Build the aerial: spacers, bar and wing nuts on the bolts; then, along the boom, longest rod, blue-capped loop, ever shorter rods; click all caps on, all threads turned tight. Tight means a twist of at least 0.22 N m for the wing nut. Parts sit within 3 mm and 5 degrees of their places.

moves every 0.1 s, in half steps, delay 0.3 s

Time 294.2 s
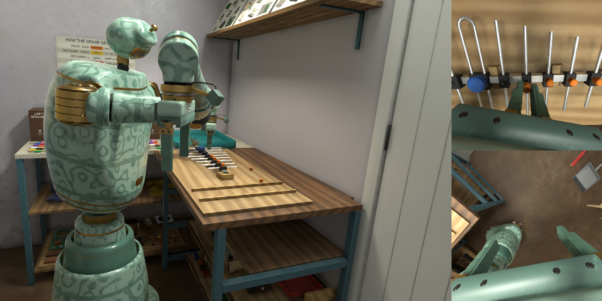C513 R476549406500600500485500401110e479527470 L484590626500600500512500401015e416534652

L496510499
L498510499
L498510499
L498508499
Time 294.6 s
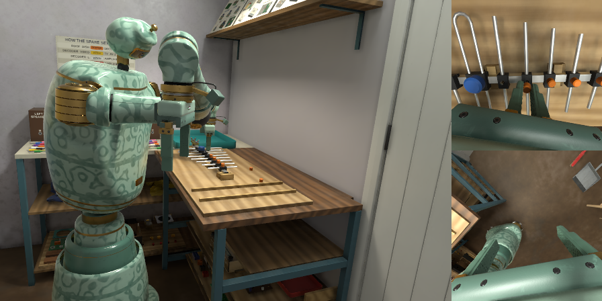C513 R476549406500600500485500401110e479527470 L483592626500600500512500401015e415534652

L497508501
L497510501
L500510500e505508498
L498512499
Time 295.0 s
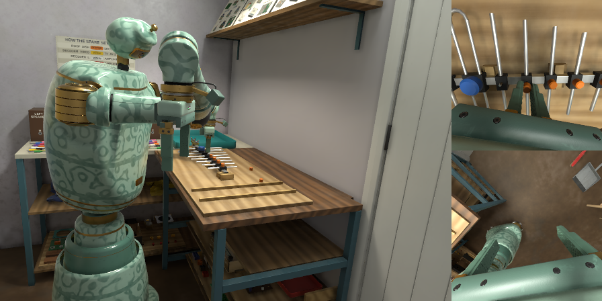C513 R476549406500600500485500401110e479527470 L483595626500600500512500401015e415534652

L498510499
L498510499
L498514499
L498518499499500502500
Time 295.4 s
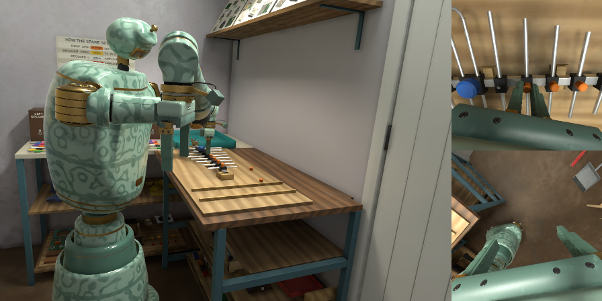C513 R476549406500600500485500401110e479527470 L483597626500600500512500401015e415536652

L500500500500500500500
hold
hold
L498500499500500500500
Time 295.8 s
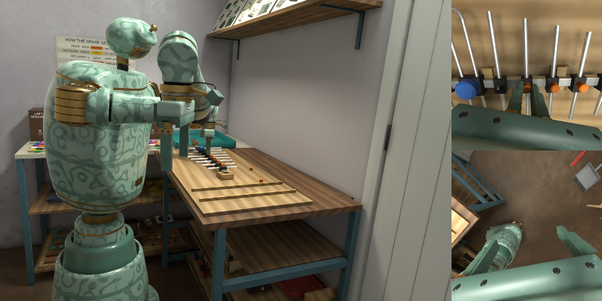C513 R476549406500600500486500401110e479527470 L483597626500600500512500401015e416535652

hold
hold
L498500499499500502510
hold
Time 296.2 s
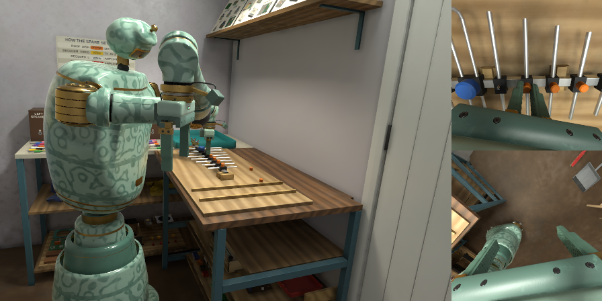C513 R476549406500600500485500401110e479527470 L483597626500600500512500401015e415535652

hold
hold
L498494499
L501478498
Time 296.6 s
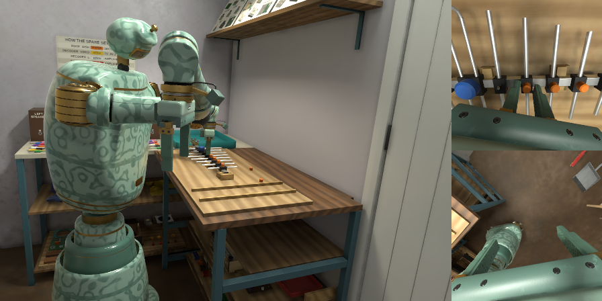C513 R476549406500600500485500401110e479527470 L483597626499600500512500401025e416535652

L508462490500500500505
L531458469
L556464448
L572476435
L579484427
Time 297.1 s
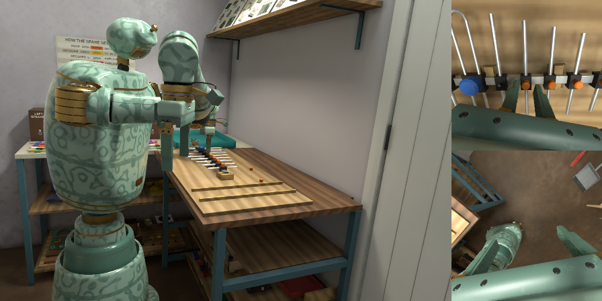C513 R476549406500600500485500401110e479527470 L483594626499600500512500401027e417534652

L580488424
L583488422498500499500e610460465
L583488422
L582486424
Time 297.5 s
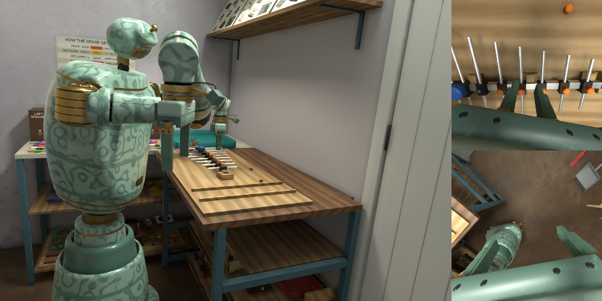C513 R476549406500600500485500401110e479528470 L498587613499600500512500401030e437527651

L580488424
L583490422
L582498424
L582510426
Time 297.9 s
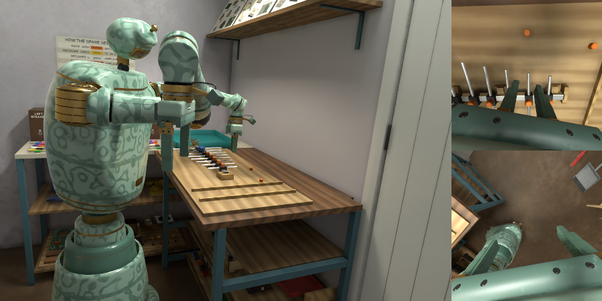C513 R476549406500600500485500401110e479528470 L516585596498600500512500401030e461519641

L578524429
L572536435
L559542445
L547542460499500497500
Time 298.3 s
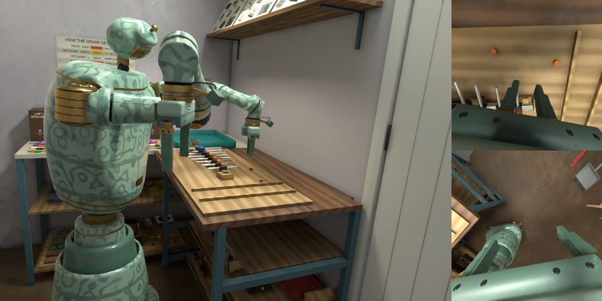C513 R476549406500600500485500401110e479528470 L534585580498600500512500401030e480516624

L534536472
L522526483
L511512493
L504502500
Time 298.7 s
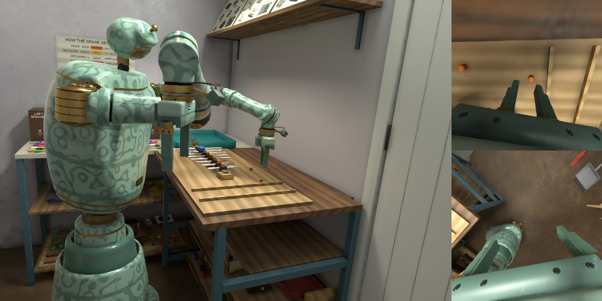C513 R476549406500600500485500401110e479527470 L547593567498600500512500401030e490522608

hold
hold
L487508499e498494506
L475518499
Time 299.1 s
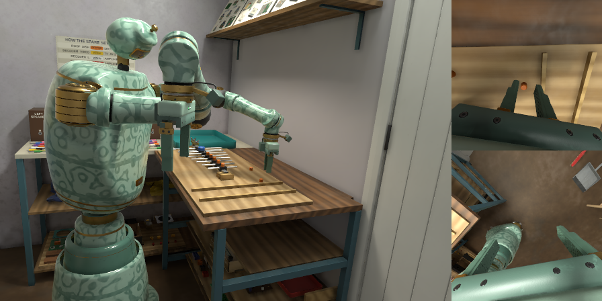C513 R476549406500600500485500401110e479527470 L550597565499600499512500401030e492524604

L470528499
L475536499
L485534501
L496526500
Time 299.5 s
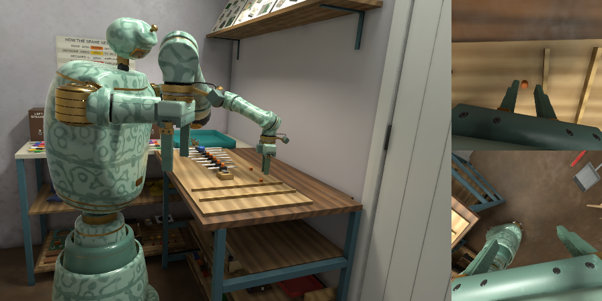C513 R476549406500600500485500401110e479527470 L547600565499600500512500401030e492524606

L498518499
L498512499
L500506500
L500502500
